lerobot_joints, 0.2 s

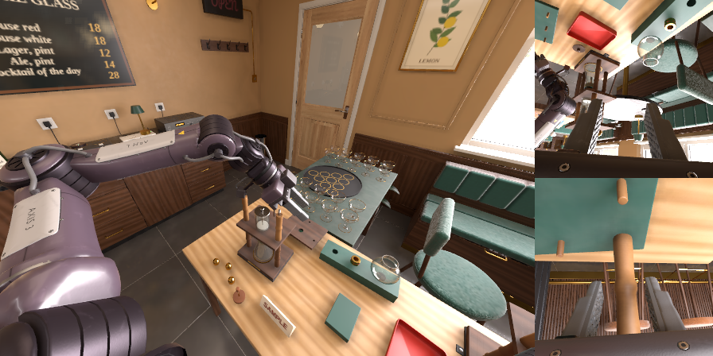R joints 93 44 -148 87 -72 33 -59, 264 -378 90, -71 0 -71, 0 -100 0, 40. L joints 126 71 -110 119 -50 29 84, 479 141 442, 24 -66 -71, 94 34 0, 40. Torso joints 776. Base. Head 30 33. Camera 132 45 767, 72 42 -55, 51 -86 0
{"right_j1.pos": 93.0, "right_j2.pos": 44.3, "right_j3.pos": -147.8, "right_j4.pos": 86.8, "right_j5.pos": -71.5, "right_j6.pos": 33.3, "right_j7.pos": -59.0, "right_grip.pos": 36, "left_j1.pos": 125.9, "left_j2.pos": 70.8, "left_j3.pos": -109.7, "left_j4.pos": 119.0, "left_j5.pos": -49.9, "left_j6.pos": 29.0, "left_j7.pos": 84.4, "left_grip.pos": 36, "t1.pos": 775.8, "forward.pos": 0.0, "left.pos": 0.0, "turn_left.pos": 0.0, "pan.pos": 30.4, "tilt.pos": 32.9}

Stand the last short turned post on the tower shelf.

{"right_j1.pos": 90.8, "right_j2.pos": 45.8, "right_j3.pos": -145.1, "right_j4.pos": 86.3, "right_j5.pos": -72.9, "right_j6.pos": 31.2, "right_j7.pos": -59.7, "right_grip.pos": 36, "left_j1.pos": 125.9, "left_j2.pos": 70.8, "left_j3.pos": -109.7, "left_j4.pos": 119.1, "left_j5.pos": -49.9, "left_j6.pos": 29.0, "left_j7.pos": 84.5, "left_grip.pos": 36, "t1.pos": 776.2, "forward.pos": 0.0, "left.pos": 0.1, "turn_left.pos": 0.0, "pan.pos": 30.4, "tilt.pos": 33.0}
